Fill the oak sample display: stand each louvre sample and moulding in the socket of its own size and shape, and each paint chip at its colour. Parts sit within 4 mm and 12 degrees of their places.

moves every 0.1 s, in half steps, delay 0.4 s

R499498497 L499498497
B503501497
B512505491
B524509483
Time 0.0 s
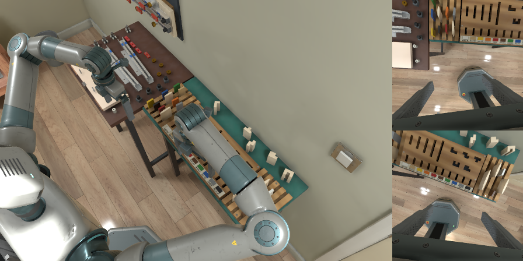C557 R490733369500600500575500434128e534686300 L414736432500600500575500434128e336682463

B535513475
B542515469
B547517465
B548517464
B545516466
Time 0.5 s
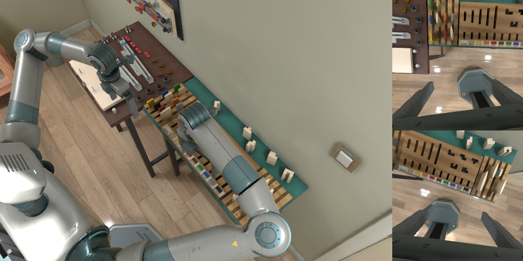C557 R496733372500600500571500430128e537687302 L423735438500600500572500430128e348682474

B539514471
B530511477
B520508484
B509504493
hold
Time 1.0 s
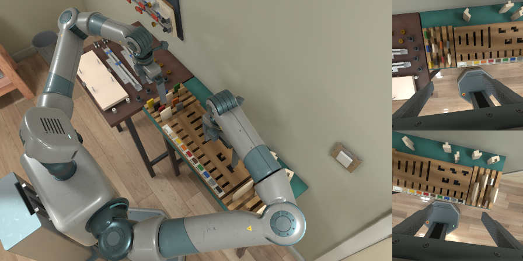C557 R514733381500600500562500422128e545686305 L450736456499600499562500422128e379682500

hold
L499498497
hold
hold
hold
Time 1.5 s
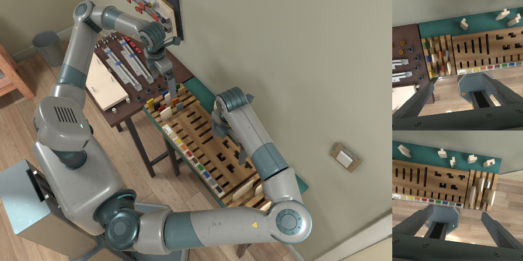C557 R517733382500600500560500420128e547686305 L456735458500600500560500420128e386682505

R496498498
hold
hold
hold
hold
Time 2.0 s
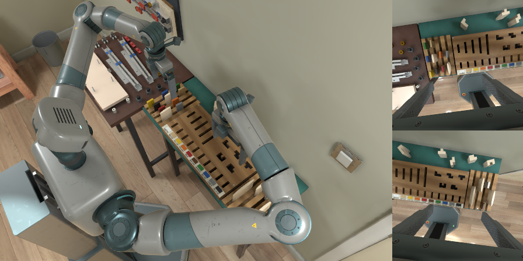C557 R518733382500600500560500420128e547686306 L456736459499600500560500420128e387682505

R503492495500500500460e497492496 L492490503
R507488490500500500460e495484487 L482480509
R516506481500500500460e496488471 L458470527
R525534472500500500460e500510462 L436470547
R534568465500500500460e505538452 L414474563
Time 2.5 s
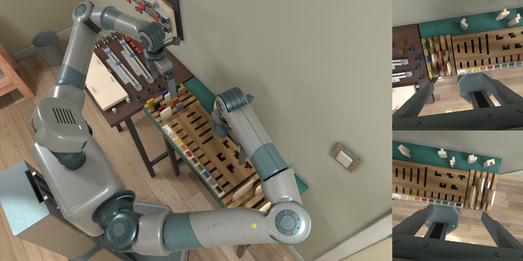C557 R518733382500600500560500420117e547686305 L456735459499600500560500420128e386682505

R540592462500500500475 L404482572
R540604462 L403488573
R538608463 L407492571
R534604465 L414496563e404530496
R530598470 L421500558e415526493
